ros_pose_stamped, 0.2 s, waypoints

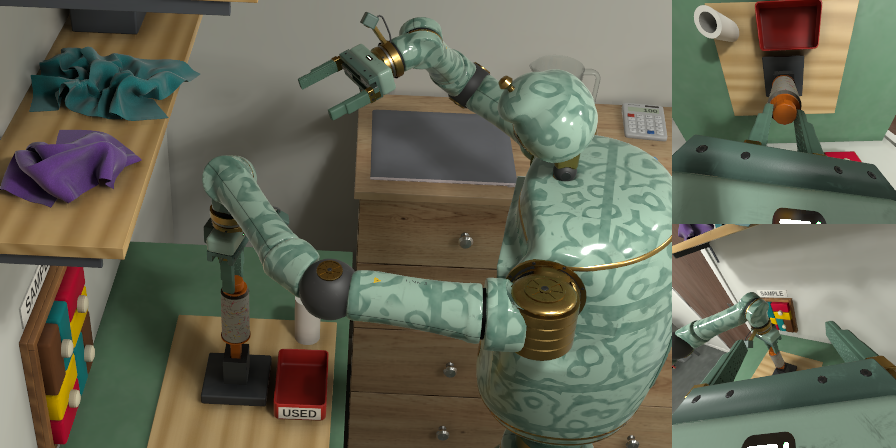R 491 -126 524, 72 63 -30, 66 -75 0, 110. L 588 85 257, 0 1 -100, 4 100 1, 31. Base. Camera 64 1539 1481, 19 -79 -58, -97 -25 3
right_pose: {position: {x: 0.4915, y: -0.1265, z: 0.5239}, orientation: {x: -0.755, y: -0.283, z: -0.553, w: 0.210}}
right_gripper: {position: 0.1100}
left_pose: {position: {x: 0.5880, y: 0.0850, z: 0.2566}, orientation: {x: -0.022, y: -1.000, z: -0.006, w: 0.002}}
left_gripper: {position: 0.0309}
base: {forward: 0.0000, left: 0.0000, turn_left: 0.000}

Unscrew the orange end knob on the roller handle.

right_pose: {position: {x: 0.4911, y: -0.1269, z: 0.5239}, orientation: {x: -0.755, y: -0.283, z: -0.553, w: 0.210}}
left_pose: {position: {x: 0.5871, y: 0.0847, z: 0.2570}, orientation: {x: 0.229, y: -0.973, z: -0.005, w: 0.001}}
left_gripper: {position: 0.0000}
